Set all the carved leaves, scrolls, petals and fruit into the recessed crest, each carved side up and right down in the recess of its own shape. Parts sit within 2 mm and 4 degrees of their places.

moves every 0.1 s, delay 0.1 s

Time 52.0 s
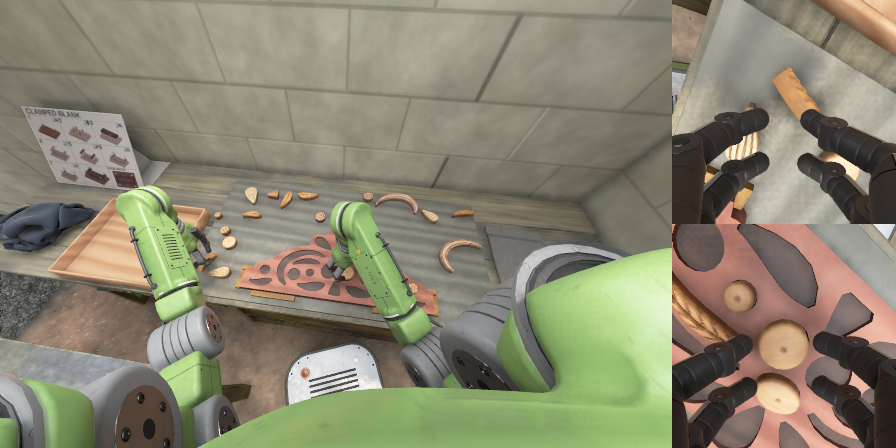C556 R509660318500600500416500446042t518471646i518529647m482529647r482471647e546621255 L394660328500600500466501594021t518519647i518481647m482481647r482519647e432616264

L496499500
L499499500
hold
L501499499
Lt500501500i500499500m500499500r500501500
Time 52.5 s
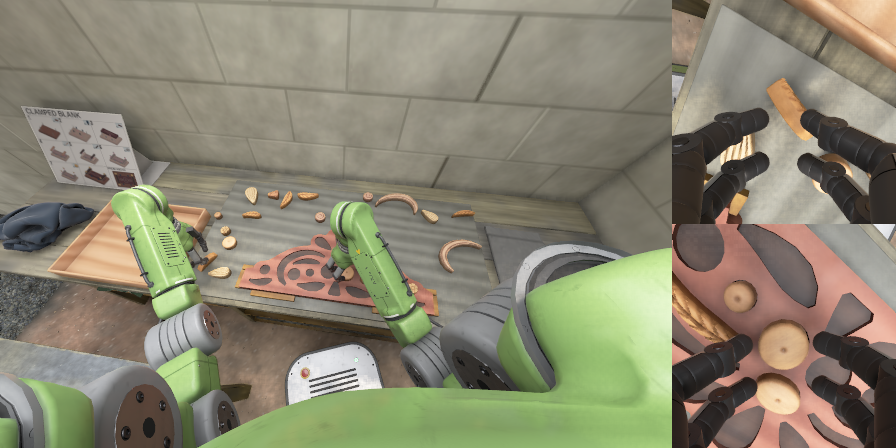C556 R509660318500600500416500446042t518471646i518529647m482529647r482471647e546621255 L392660328500600500466500594021t518519647i518481647m482481647r482519647e431616265

L500499500501496500500t500503500i500497500m500497500r500503500
L498500502501491500500
L496501503500484500500
L495502505500477500500
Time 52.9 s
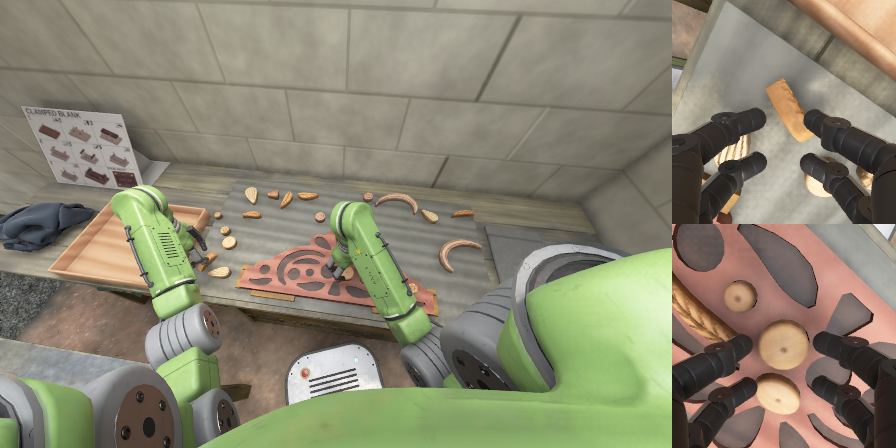C556 R509660319500600500416500446042t518471646i518529647m482529647r482471647e546621255 L391660329500600500453500588027t518522647i518479647m482479647r482521647e430617266

L495503506500475500500m500499500
L494504506500474500500
L495504505500477500500
L496503503501482500500
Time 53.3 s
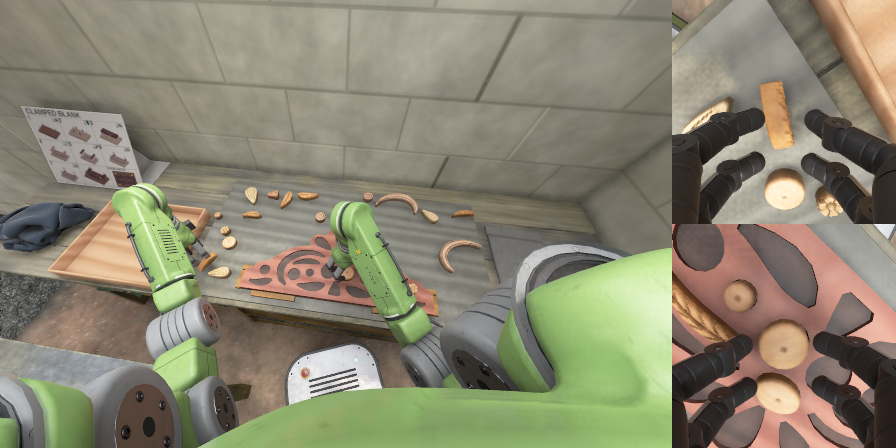C556 R509660318500600500416500446042t518471646i518529647m482529647r482471647e546621255 L389663332500600500424500565027t518522647i518478647m482478647r482522647e428619269

L498502502501488500500
L499501501500493500500
hold
L500500500500499500500
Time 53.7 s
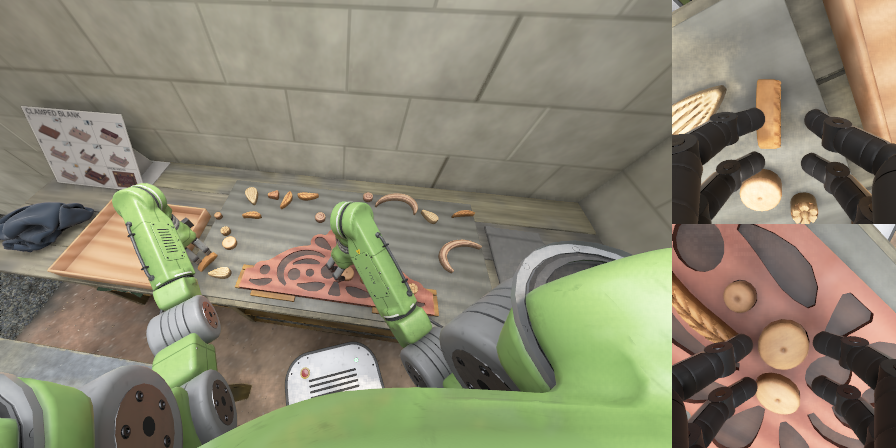C556 R509660318500600500416500446042t518471646i518529647m482529647r482471647e546621255 L388663333500600500416500555027t518522647i518478647m482478647r482522647e427620270

hold
L501499499
hold
L501502499
L501506500
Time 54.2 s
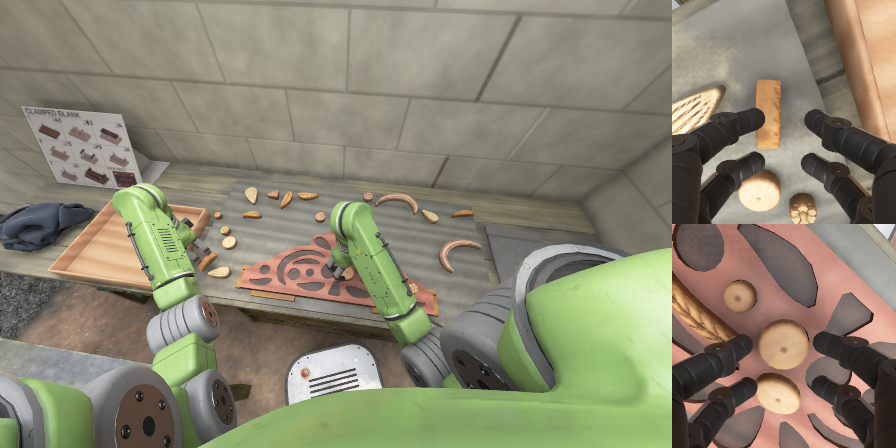C556 R509660318500600500416500446042t518471646i518529647m482529647r482471647e546621255 L388664333500600500416500554027t518522647i518478647m482478647r482522647e427620270

L501508500
L501509500
L501509499
L500507499
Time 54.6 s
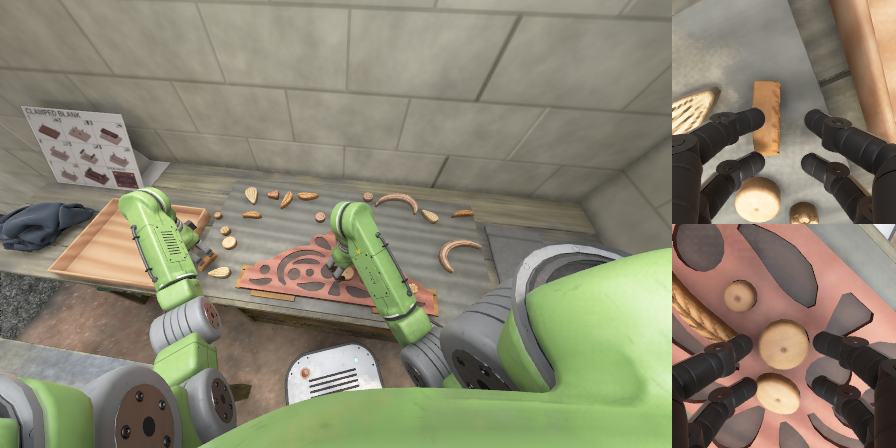C556 R509660318500600500416500446042t518471646i518529647m482529647r482471647e546621255 L388668333500600500416500554027t518522647i518478647m482478647r482522647e427622269

L500505499
L501503499
L501503498500500501500
L502503497
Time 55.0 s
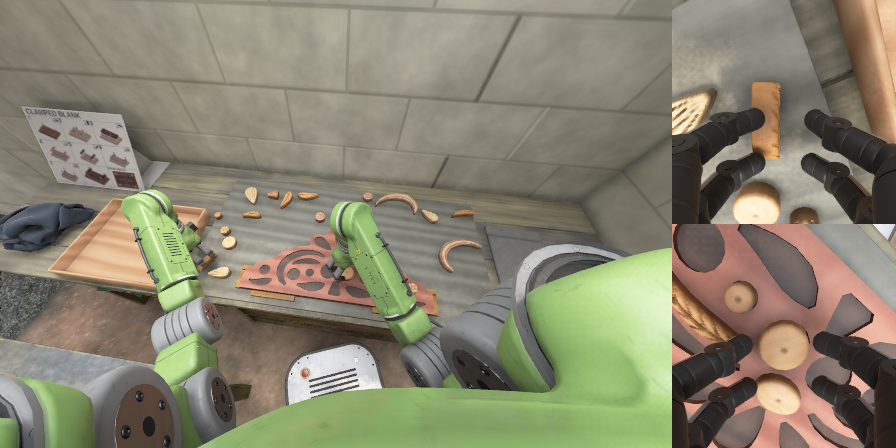C556 R509660319500600500416500446042t518471646i518529647m482529647r482471647e546621255 L388669334500600500416500554027t518522647i518478647m482479646r482522647e427623269

L503502497
L504502496i500499500
L504502496
L504502496m500497502
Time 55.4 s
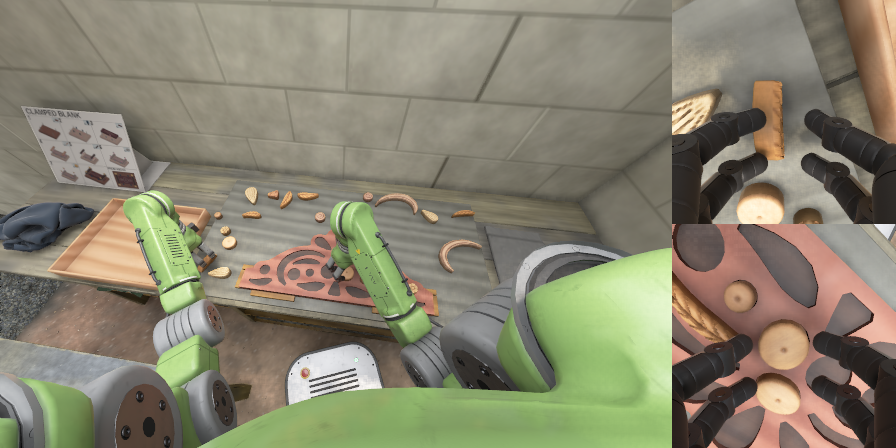C556 R509660319500600500416500446042t518471646i518529647m482529647r482471647e546621255 L389669333500600500416500554026t518522647i518479646m482480646r482522647e428623268

L504502496i500498501m500496502
L504503496i500498501m500496502
L503503497i500499500
L503500498
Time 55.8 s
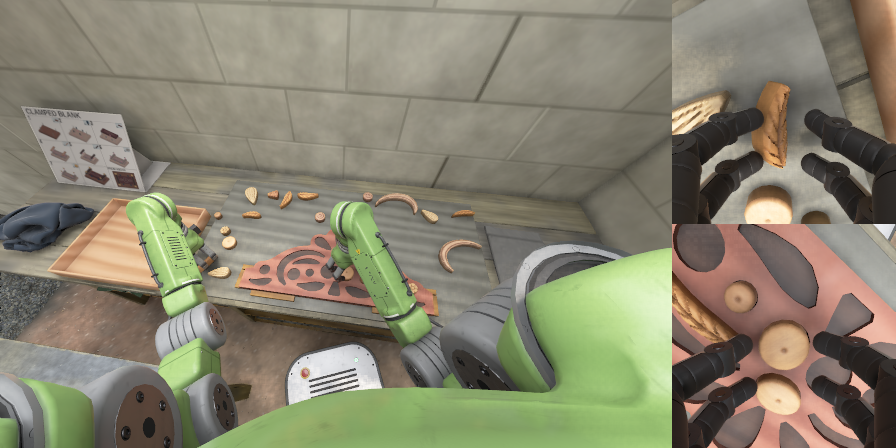C556 R509660319500600500416500446042t518471646i518529647m482529647r482471647e546621255 L391670332500600500416500554028t518522647i518477647m482476648r482522647e429624267

L504499497i500501500m500501500
L504499496m500502499
L504500497
L504500498
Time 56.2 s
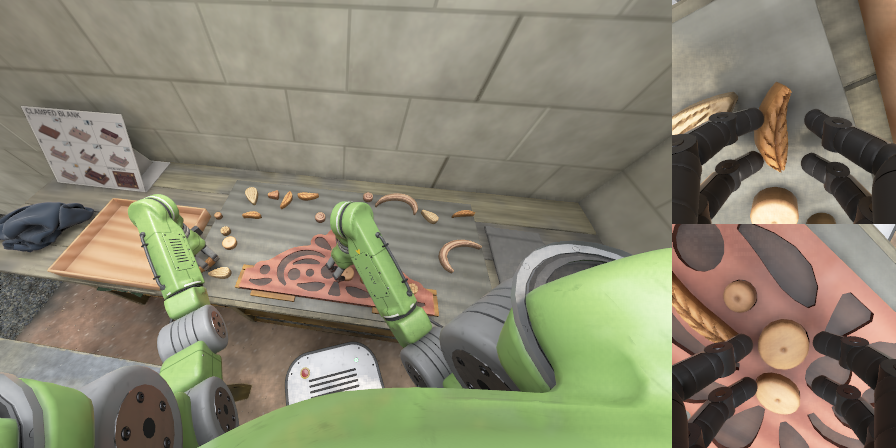C556 R509660318500600500416500446042t518471646i518529647m482529647r482471647e546620255 L392670331500600500416500554028t518522647i518478647m482478647r482522647e430624266

L503498498
L501494499
L500487499
L501480499
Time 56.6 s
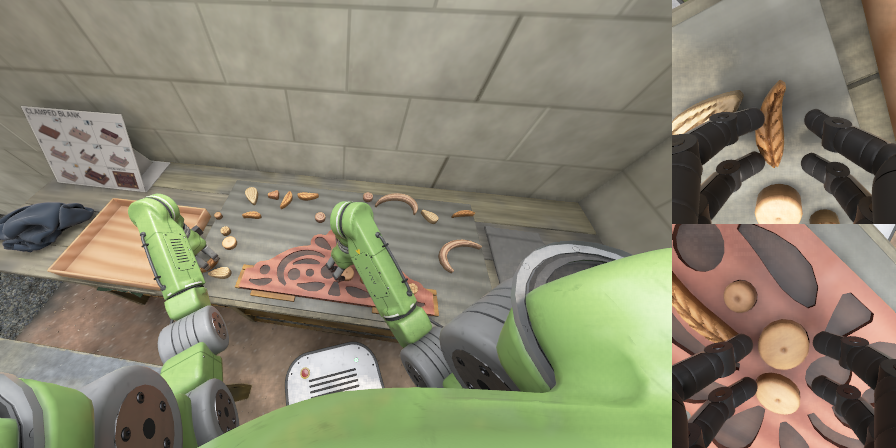C556 R509660318500600500416500446042t518471646i518529647m482529647r482471647e546621255 L392668330500600500416500554028t518522647i518478647m482478647r482522647e431623266

L501483499
L501492499
hold
hold
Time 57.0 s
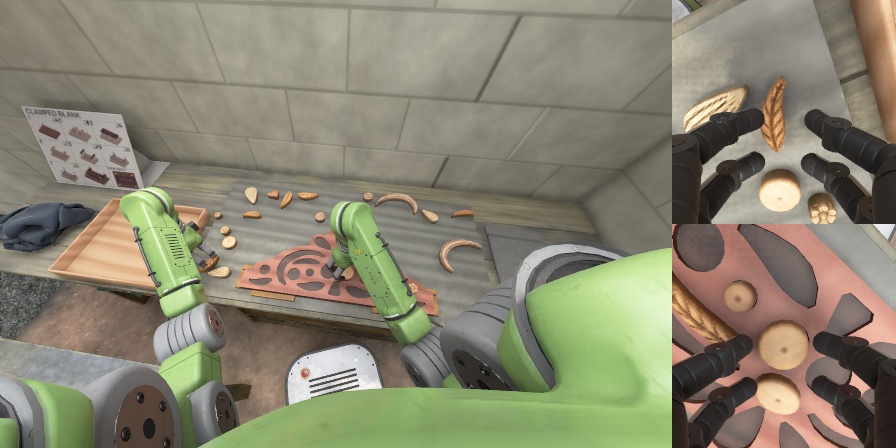C556 R509660318500600500416500446042t518471646i518529647m482529647r482471647e546621255 L393664330500600500416500554028t518522647i518478647m482478647r482522647e430621266

L502498503500495500500t500501500r500501500
L506497507500490500500t500506500i500494500m500494500r500506500
L510497512500484500500t500508500i500492500m500492500r500508500
L512497516500478500500
